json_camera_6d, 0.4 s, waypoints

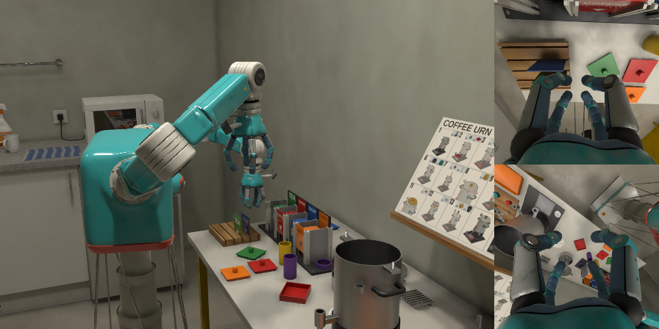R 6 2 1256, 3 97 24, -17 -24 96, 60, tips 0 -37 123, 36 0 123, 0 36 123, -36 0 123. L 19 151 1963, 0 97 24, 92 10 -38, 24, tips 0 19 123, 19 0 123, 0 -19 123, -19 0 123. Base. Camera 784, -2 -97 -24
{"right": {"position": [0.006, 0.002, 1.256], "rotation": [-0.985, 0.066, -0.160, -0.172, -0.235, 0.957], "gripper": 0.060, "thumb": [0.000, -0.037, 0.123], "index": [0.036, 0.000, 0.123], "middle": [0.000, 0.036, 0.123], "ring": [-0.036, 0.000, 0.123]}, "left": {"position": [0.019, 0.151, 1.963], "rotation": [0.396, -0.215, 0.893, 0.918, 0.095, -0.385], "gripper": 0.024, "thumb": [0.000, 0.019, 0.123], "index": [0.019, 0.000, 0.123], "middle": [0.000, -0.019, 0.123], "ring": [-0.019, 0.000, 0.123]}, "base": [0.000, 0.000, 0.000]}

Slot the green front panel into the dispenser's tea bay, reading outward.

{"right": {"position": [0.006, 0.002, 1.256], "rotation": [-0.985, 0.067, -0.160, -0.172, -0.235, 0.957], "gripper": 0.060, "thumb": [0.000, -0.037, 0.124], "index": [0.037, 0.000, 0.123], "middle": [0.000, 0.037, 0.123], "ring": [-0.036, 0.000, 0.123]}, "left": {"position": [-0.035, 0.147, 2.017], "rotation": [0.397, -0.214, 0.892, 0.918, 0.100, -0.384], "gripper": 0.024, "thumb": [0.000, 0.019, 0.123], "index": [0.019, 0.000, 0.123], "middle": [0.000, -0.019, 0.123], "ring": [-0.019, 0.000, 0.123]}, "base": [0.000, 0.000, 0.000]}
